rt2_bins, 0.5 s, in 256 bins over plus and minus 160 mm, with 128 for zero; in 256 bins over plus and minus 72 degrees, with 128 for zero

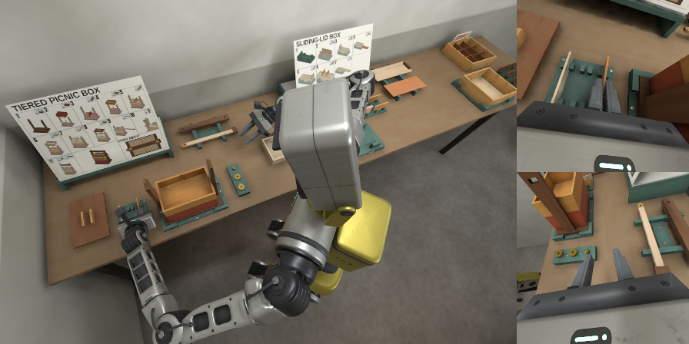R 398 -261 127, 48 67 -57, 82 -58 0, 36. L 620 177 36, 59 -50 -63, -65 -76 0, 4. Base. Camera 122 300 958, 16 -46 -87, -90 -43 6

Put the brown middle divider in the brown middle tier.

0 128 128 128 128 128 128 172 128 128 140 128 128 128 255 128 128 128
